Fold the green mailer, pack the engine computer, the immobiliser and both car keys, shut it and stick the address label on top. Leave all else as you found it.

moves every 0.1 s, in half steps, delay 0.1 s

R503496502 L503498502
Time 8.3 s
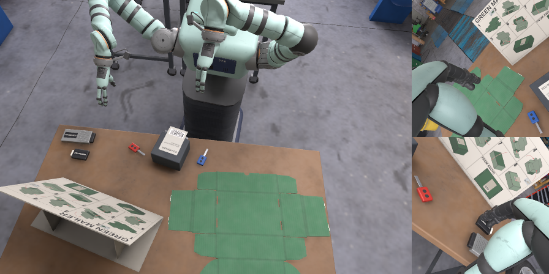C559 R413712421500600500479500402081t513490603i518589604m503590605e403663517 L502659396500600500521500598081t513510603i518411604m503410605e578639421

R502490504 L505492504
R502478504499500502500e503476500 L505478507e502478514
R503464505e503456500 L504464508499500502500e502458522
R504452508e497448498 L504452511e502448522
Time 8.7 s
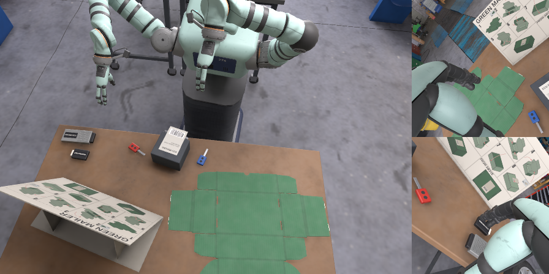C559 R413709421500600500479500402081t513490603i518589604m503590605e404661517 L502656397500600500521500598081t513510603i518411604m503410605e578637423

R503448505498500499500e493450497 L504448508497500500500e499448520
R500448503e491454495 L503448502e498450519
R502454501e487460494 L501456498e499454514
R503454500e487464494 L502456497e498456512
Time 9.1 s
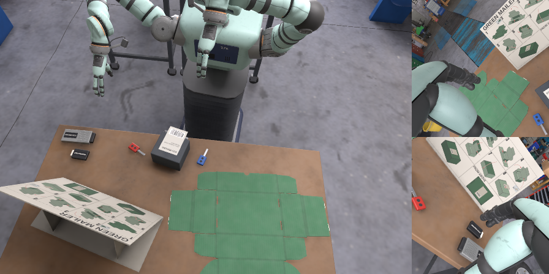C559 R413698422500600499479499402081t513490603i518589604m503590605e404649518 L502645398500600499521501598081t513510603i518411604m503410605e579625428

R503456500499500502500e487468494 L503456500e498456512
R502460501e484472495 L503460502e500458510
R503458502e482476493 L503458502e498458509
R503456502e481480492 L503458500e498458509
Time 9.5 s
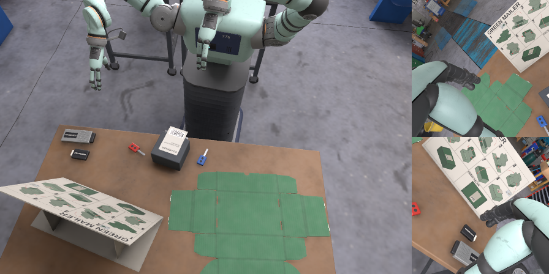C559 R413689421500600499479499402081t513490603i518589604m503590605e401641517 L502636398500600499521501598081t513510603i518411604m503410605e579615432

R502460501e476490491 L503462500e497460507
R503462500500498500500e470508486 L503460500e497462507
R502462501500500500500e461534482 L501462498e495464506
R499460502e459552478 L501462498502500501500e495464506
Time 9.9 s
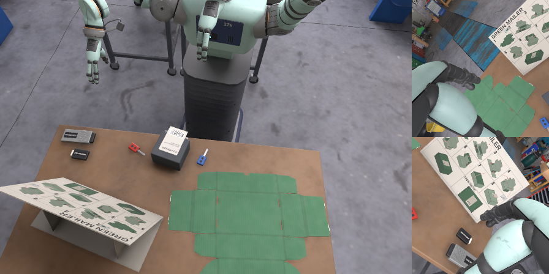C559 R413680421500600499479499402081t513490603i518589604m503590605e396638516 L502627397500600499521501598081t513510603i518411604m503410605e578606434

R499462502500500500500e472534478 L501464498e496464505
R502470501e485504483 L504470498e499466502
R504480501502500501500e493490489 L504480498500500500500e498474499
R504492501e498494493 L504494498
